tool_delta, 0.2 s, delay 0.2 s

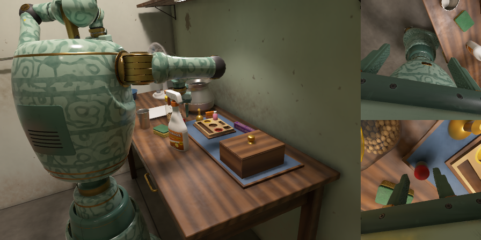R -36 486 1220, 0 100 0, 99 0 -16, 45. L -376 171 1169, 0 100 0, 95 0 -31, 110. Base. Camera 560, -4 39 92, 100 9 0

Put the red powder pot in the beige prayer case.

R494500527500500500495 L500500500
